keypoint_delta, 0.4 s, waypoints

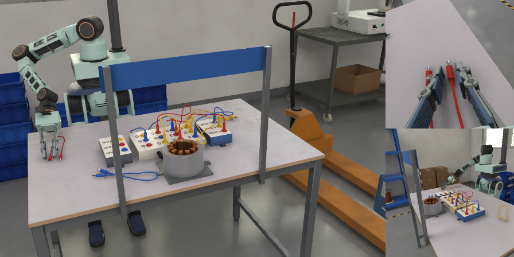R -597 724 1402, 19 57 -80, -97 0 -23, 24. Base. Camera 1546, -1 41 91, 100 3 0

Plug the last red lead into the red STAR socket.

R500502500490502497510501502 B500500500
